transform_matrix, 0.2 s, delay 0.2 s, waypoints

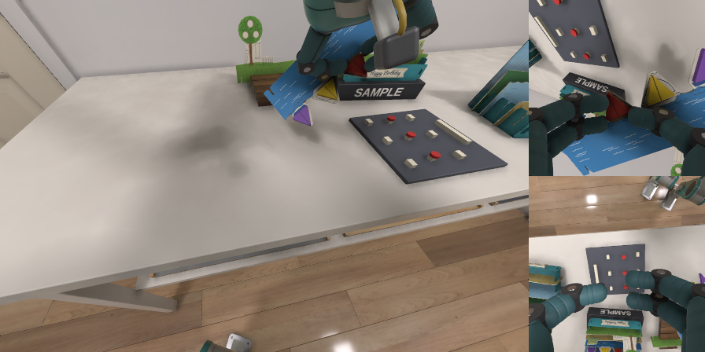R 436 -215 275, 0 0 -100, -48 88 0, 17, tips 0 -18 129, 12 16 131, -12 16 131. L 464 -8 135, 65 -22 -73, -17 90 -41, 18, tips 0 19 130, 12 -16 131, -12 -16 131. Base. Head 18 50. Camera 181 24 218, 61 20 -77, 31 -95 0
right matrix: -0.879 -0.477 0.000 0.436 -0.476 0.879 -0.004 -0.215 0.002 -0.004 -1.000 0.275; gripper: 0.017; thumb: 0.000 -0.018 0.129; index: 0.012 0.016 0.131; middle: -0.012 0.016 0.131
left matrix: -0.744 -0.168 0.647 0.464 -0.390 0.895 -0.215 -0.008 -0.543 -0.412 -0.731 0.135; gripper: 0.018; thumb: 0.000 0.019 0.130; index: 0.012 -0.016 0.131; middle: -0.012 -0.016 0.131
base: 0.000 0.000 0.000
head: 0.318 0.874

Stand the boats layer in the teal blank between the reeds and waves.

right matrix: -0.876 -0.482 -0.005 0.435 -0.482 0.876 -0.010 -0.216 0.009 -0.007 -1.000 0.276; thumb: 0.000 -0.017 0.130; index: 0.012 0.017 0.131; middle: -0.012 0.017 0.131
left matrix: -0.510 -0.376 0.774 0.488 -0.795 0.549 -0.258 -0.016 -0.327 -0.747 -0.579 0.155; gripper: 0.003; thumb: 0.000 0.015 0.128; index: 0.012 -0.013 0.129; middle: -0.012 -0.013 0.130
head: 0.310 0.869
